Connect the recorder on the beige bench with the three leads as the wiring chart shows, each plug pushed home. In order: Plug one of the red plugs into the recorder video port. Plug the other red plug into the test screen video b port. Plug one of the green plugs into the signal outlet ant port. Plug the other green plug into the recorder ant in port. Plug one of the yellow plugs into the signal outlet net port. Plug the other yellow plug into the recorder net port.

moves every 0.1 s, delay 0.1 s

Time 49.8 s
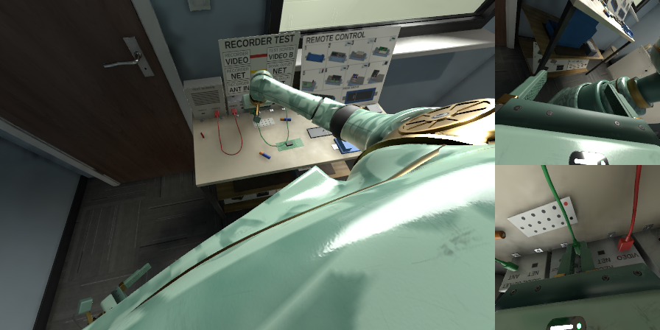C561 R508633396492591541402500481012e568578327 L430649237558540571581460457110e417577148

R499499505
R499499505
R499499505
R499500507
R498500507
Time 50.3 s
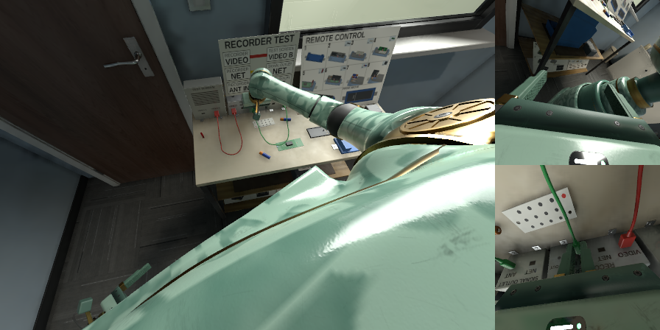C561 R507633398492591541402500481012e565577328 L429649237558540571581460457110e417577149

R498500508
R498500510
R498500511
R500501501500500500500
R500500501501500500500
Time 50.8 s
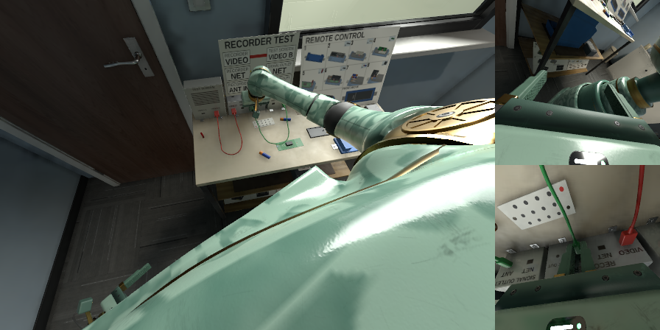C561 R507633401492591540402500481012e563577330 L429649237558540571581460457110e417578149

hold
hold
hold
hold
R500500500502500501500
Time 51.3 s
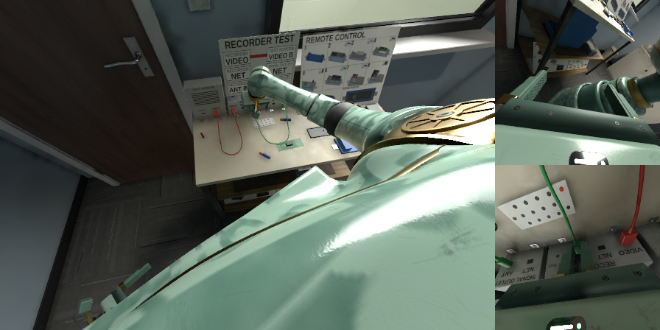C561 R507633400493591540402501481012e564577329 L430649237558540571581460457110e417577149

R500500498
R500500498500500500500
hold
hold
R500500498500500500512
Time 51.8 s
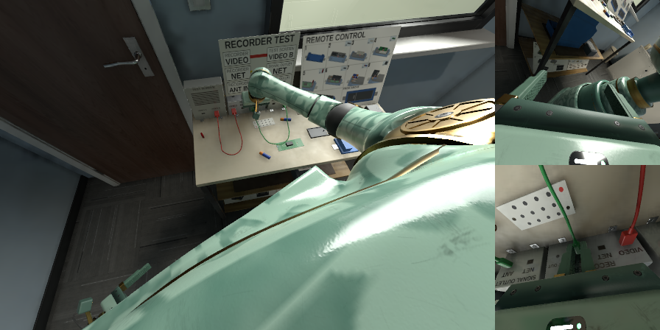C561 R507633400492591542402500481012e565577328 L430649237558540571581460457110e417577148

hold
hold
hold
R501493497
R503482491500499500500
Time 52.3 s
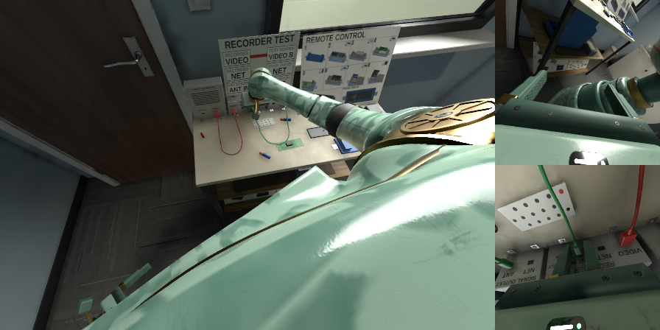C561 R507633399492591542402500481024e565577328 L430649237558540571581460457110e417577148

R508472484499494500500
R515467477498487499500
R521464472498481499500
R524464470498476499500
R524466471498472498529 L501500497
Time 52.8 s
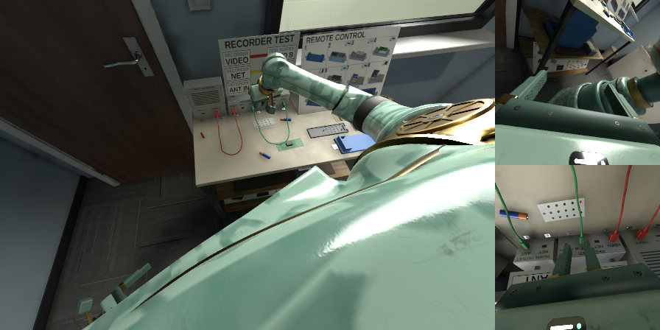C561 R514616388484591538409501460024e580571327 L430649237558540571581460457110e417577148

R522470474498470498500 L502500493
R519474479498469497500 L502499490
R517477483498469497500 L502499489
R516479485498469497500 L503500488
R516480486499468497500 L503500487
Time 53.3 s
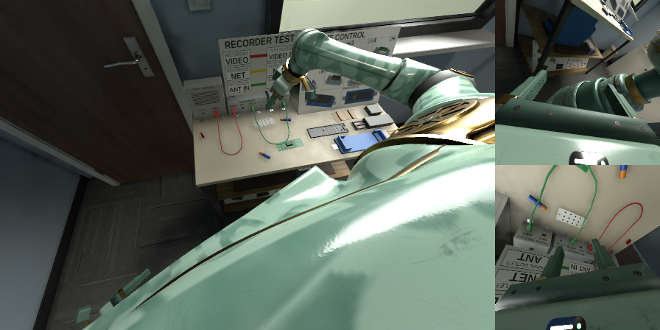C561 R525601376471593522445503417053e600553324 L431649232558540571581460457110e418576146

R516480486499468497500 L503500487
R516480486499469496500 L504500488
R517479486499469496500 L503500488
R517479486499468497500 L503500488
R518479485499468497500 L503500488
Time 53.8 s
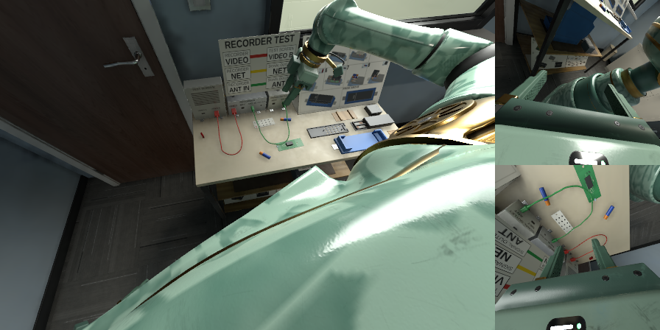C561 R534590368470595503502504400053e606540322 L432649225558540571581460457110e420573143

R518480486499468497500 L504500488
R517481487499470497500 L503500488
R516483488499473497500 L503499488
R513486491500478498500 L503499488
R509490494500485498500 L503500489
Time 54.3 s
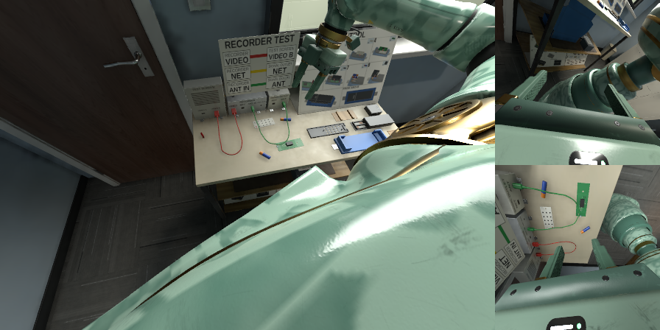C561 R542580361478597487554501416053e608533320 L434649219558540571581460457110e422570140

R505494496499492499500 L502500492
R502498498 L501500497
hold
hold
hold
B501503498
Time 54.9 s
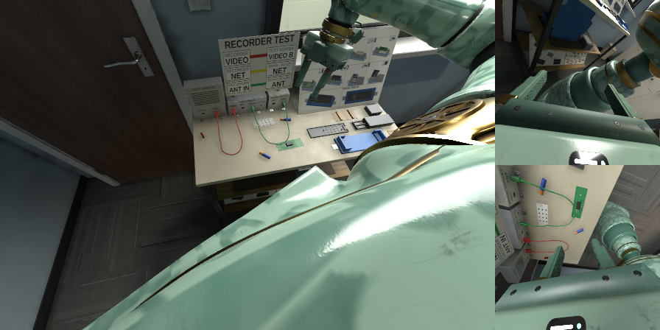C561 R544578360480597484563500422053e608532320 L435649216558540571581460457110e423569139

B504511494
B508521488
B513531482
B517541476
B520548472
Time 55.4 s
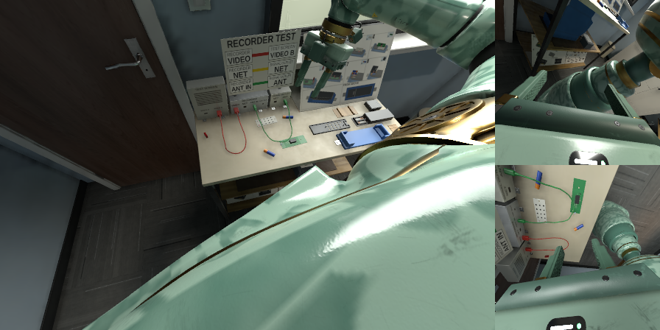C561 R544578360480597484563500422053e610532322 L434649216558540571581460457110e426569138

B523554469
B524558467
B525559466
B524557467
B523554469
